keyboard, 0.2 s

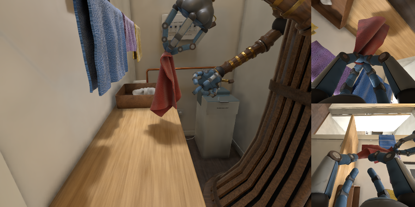R 218 216 753, -58 8 -81, -61 -70 37, 46, tips 0 -33 179, 33 0 179, 0 33 179, -33 0 179. L 51 21 578, -58 80 11, 80 59 -8, 5, tips 0 13 176, 12 4 175, 0 -12 175, -11 -1 175. Base. Camera 1202, -1 36 93, 100 3 0

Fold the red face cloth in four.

R> x1 L> f1 w1 i4 q6 l2 x5
